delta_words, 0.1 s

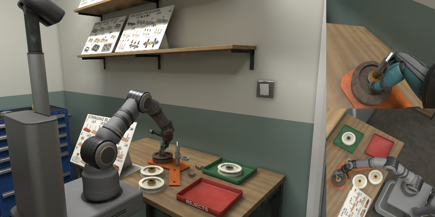R -15 502 1392, -31 94 15, 40 -2 92, 33, tips 13 8 104, 13 70 105, 5 36 63. Base. Camera 574, 0 18 98, 100 2 0

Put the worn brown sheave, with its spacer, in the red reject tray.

R down 22 tipaway 0 open 1t500499500i500500500m500500499 B500500500
